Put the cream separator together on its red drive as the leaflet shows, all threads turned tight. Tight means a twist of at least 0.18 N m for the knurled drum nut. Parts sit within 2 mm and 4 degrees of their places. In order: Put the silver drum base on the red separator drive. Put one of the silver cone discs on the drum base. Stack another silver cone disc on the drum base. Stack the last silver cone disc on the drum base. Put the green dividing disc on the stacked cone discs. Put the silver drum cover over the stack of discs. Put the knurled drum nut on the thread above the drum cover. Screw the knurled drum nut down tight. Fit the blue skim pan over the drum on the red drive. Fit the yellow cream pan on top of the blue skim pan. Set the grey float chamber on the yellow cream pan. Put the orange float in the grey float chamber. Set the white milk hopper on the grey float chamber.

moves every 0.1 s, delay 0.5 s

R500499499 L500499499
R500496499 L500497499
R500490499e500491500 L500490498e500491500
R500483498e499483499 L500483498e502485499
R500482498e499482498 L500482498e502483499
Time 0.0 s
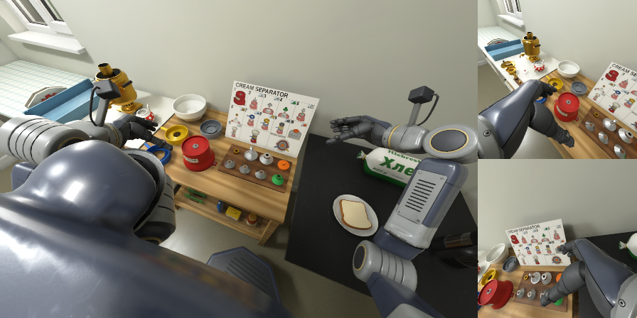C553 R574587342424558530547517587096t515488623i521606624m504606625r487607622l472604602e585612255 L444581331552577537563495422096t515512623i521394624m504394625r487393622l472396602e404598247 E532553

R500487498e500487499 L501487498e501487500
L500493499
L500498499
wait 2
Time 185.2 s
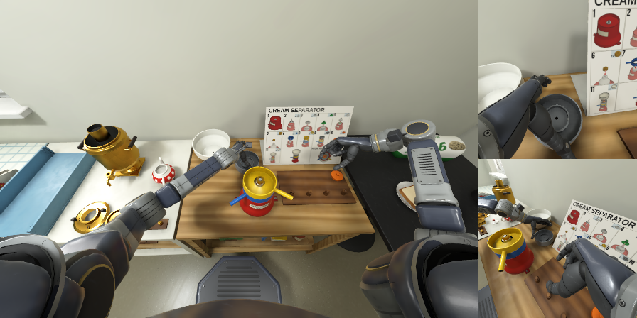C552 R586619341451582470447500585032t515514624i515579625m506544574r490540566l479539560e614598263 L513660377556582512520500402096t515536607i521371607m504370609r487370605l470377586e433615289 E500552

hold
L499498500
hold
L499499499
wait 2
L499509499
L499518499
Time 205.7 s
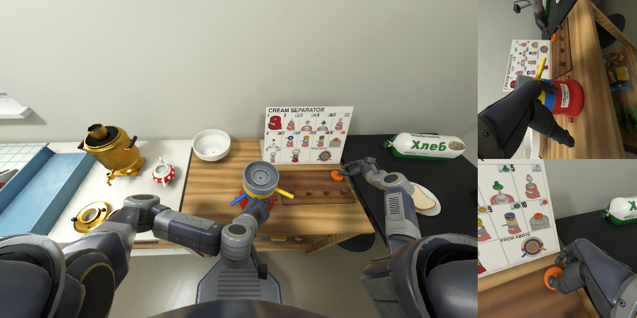C552 R626661359455582535562500579017t515524624i515569625m506543574r490540566l479539560e600617249 L511643297474589538417500444096t515512623i524394624m505393625r490460567l478461559e431614290 E500552

R499507499 L465487524478502487500e443489451
R500505499 L465487526478502486500e468504446
R500504499 L465488526477501485500e484507459
R500503499 L463489527476502485500e488498480
L462488528476502485500
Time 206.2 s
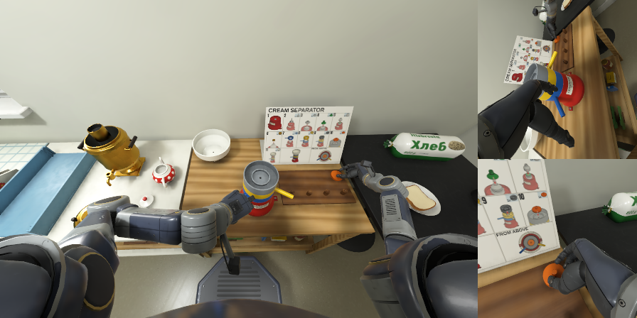C552 R626666359456582536562500578017t515524624i515569625m506543574r490540566l479539560e599618250 L495630299486597518416498445096t515512623i524394624m506393625r490460567l478461559e407607281 E500552

Rt499500500 L464489527477502486500
L467490525479502487500
Rt498500500 L475492519483502489500
L483494512488501492500
Ri499501500 L490497506494500496500
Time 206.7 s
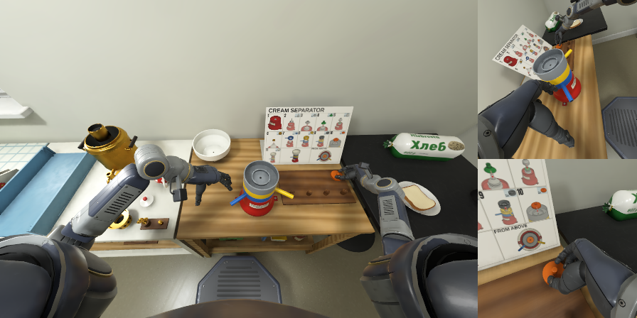C552 R626668359456582536562500578017t516524624i515569625m506543574r490540566l479539560e599618251 L476624313513596476414499448096t515512623i524394624m507394625r490460567l478461559e395606265 E500552

L497498502498500499500
hold
Rt498500500 L500500499
hold
hold
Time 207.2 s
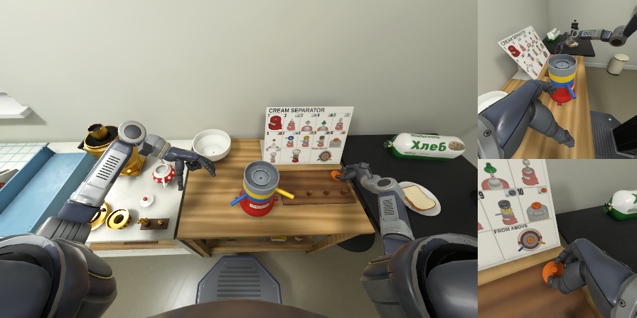C552 R627668359456582536562500578017t516524624i515569625m506543574r490540566l479539560e599618250 L464620321528582451413501451096t515512623i524394624m507394625r490460567l478461559e395603269 E500552

hold
Rt498500500
L501500499
Rt497500500 L501500498
L501500498
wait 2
Rt499504500i500495500
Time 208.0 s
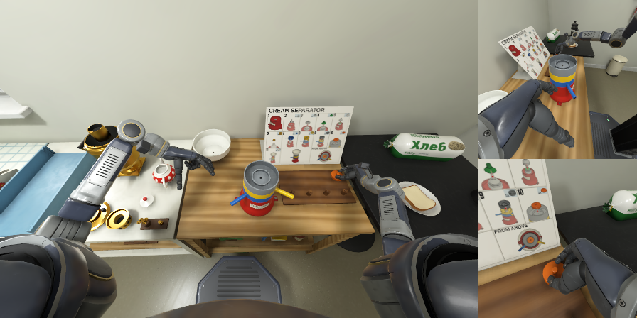C552 R627668359456582536563500578017t515525624i515569625m506543574r490540566l479539560e599618250 L464620321528582450413500451096t515512623i524394624m507394625r490460567l478461559e395603270 E500552

hold
Rt500505500i500495500
Rt500505500i501494500
Rt499505500i500494500
Rt499505500i500494500
Rt499505500i500493500
Rt499505500i501493500
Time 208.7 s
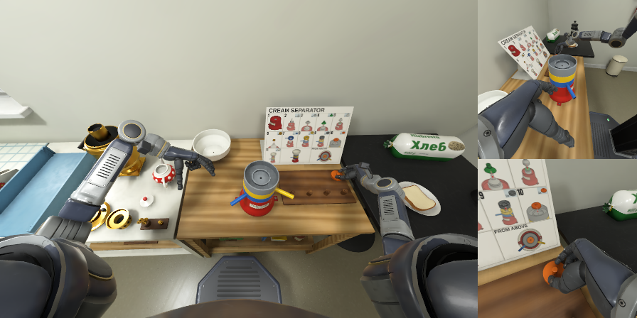C552 R627668359456582536563500578014t515526625i515567626m506543574r490540566l479539560e599618250 L464620321528582450413500451096t515512623i524394624m507394625r490460567l478461559e395603270 E500552

Rt499506500i501493500
Rt499503499i501495499
Rt499508497i501492497m500500499r500500499l500500499
Rt500512496i502488495m500500497r500500497l500500497
Rt500514496i502487495l501500497
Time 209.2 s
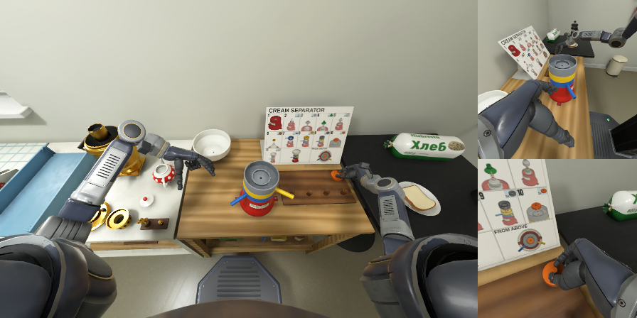C552 R627668359456582536563499578004t516532625i515560626m506543574r490540566l479539560e599618250 L464620321528582450413500451096t515512623i524394624m507394625r490460567l478461559e395603270 E500552

Ri502487495m500500497r500500497
Rm500500497r500500497l501501497
Rm500500497
Rm500500497r500500497
R499498499m500500497r500500497l500500498
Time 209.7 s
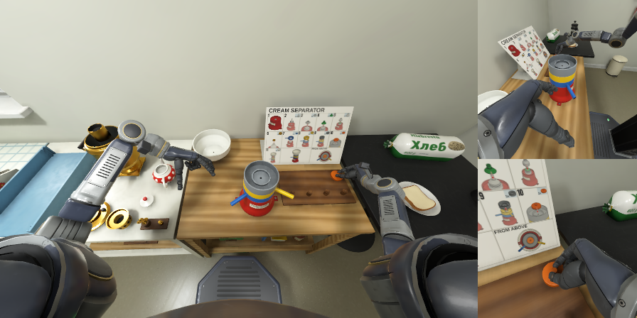C552 R627668359456582536563500578002t517533625i516557626m506544573r490540565l479539558e599618250 L464620321528582450413500451096t515512623i524394624m507394625r490460567l478461559e395603270 E500552

R499487499500499500500
R500471499t500511497i502490497m500500497r500501497l500500498
R500456499501498500500t500507498i501493498m500500497l500501499
R498449498500497500500m500501498r499502499e515489495
R495447497500497500500t500508498i501492498m500501500e516487496
R491447496500497500500t501509497i502490497e514487497
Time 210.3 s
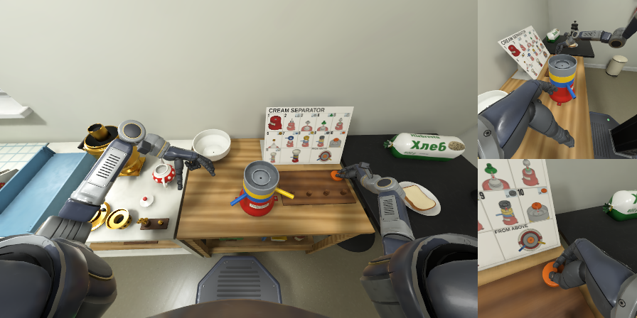C552 R626666359455582535562500578002t516534625i516557626m506544567r491540559l479540553e599618250 L464620321528582450413500451096t515512623i524394624m507394625r490460567l478461559e395603269 E500552

R485448496500497501500t501511497i502489497e512489497
R479451494500497501500i502488496m500500499r500501499l500501499e510490497
R472455491500497500500t502512496i502487495m500500498e507493496
R466461489500495500500t502513496i502486495e505495497
R460468488500490500500r500501499e505495499
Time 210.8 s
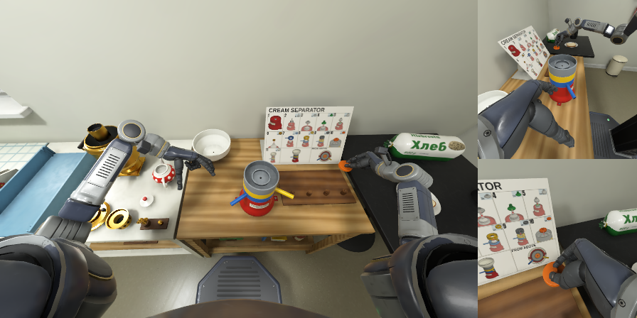C552 R625643358454582534559499581003t515534625i516558626m506545565r490542558l479541552e604614247 L464619321528582450413500451096t515512623i524394624m507394625r490460567l478461559e395603270 E500552

R456474488500487500500m500500499e504496500
R453481487500486501500e501498501
R451486486500486501500e498501501
R449492486500488500500e496504501
R448496486500489500500e494507501
